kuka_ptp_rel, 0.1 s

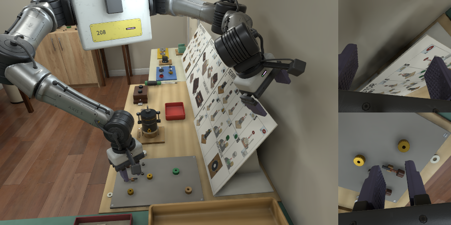R joints 82 20 -122 80 86 -53 -131, 556 -111 878, 5 2 -100, 26 -96 0, 30. L joints 83 18 -82 56 46 -107 -139, 702 254 1131, 11 60 -79, 21 -79 -57, 94. Torso joints 523. Base. Camera 1088 -167 1415, -79 30 -53, 38 92 -5

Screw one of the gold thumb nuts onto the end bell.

R: PTP_REL {A1 -0.77, A2 -0.27, A3 0.54, A4 -2.18, A5 1.35, A6 -0.49, A7 -1.08}
